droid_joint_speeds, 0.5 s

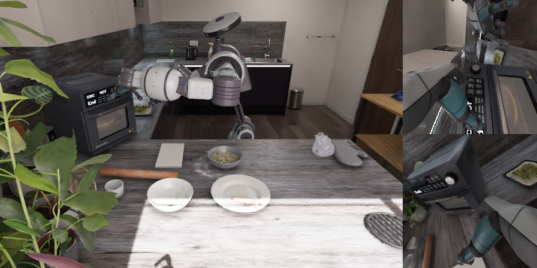R joints 77 1 -73 130 24 -110 149, 437 300 246, 14 79 -60, 84 -42 -34, 72, tips 22 -5 153, 22 121 154, 9 54 93. L joints 72 96 -52 110 157 -41 -121, 623 440 358, 79 -24 -57, 8 96 -28, 72, tips 22 5 154, 21 -121 155, 9 -55 93. Torso joints 518. Base. Camera 52 1705 737, 8 -90 -43, -100 -9 0

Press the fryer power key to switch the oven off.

[0.00, 0.00, 0.00, 0.00, 0.00, 0.00, 0.00, 0.40, 0.000, 0.000, 0.000, 0.000, 0.000, 0.000, 0.000, 0.000, 0.000, -0.01, -0.17, 0.03, -0.16, -0.13, -0.05, 0.04, 0.39, 0.000, 0.000, 0.000, 0.000, 0.000, 0.000, 0.000, 0.000, 0.000, 0.000, 0.000, 0.000, 0.000]
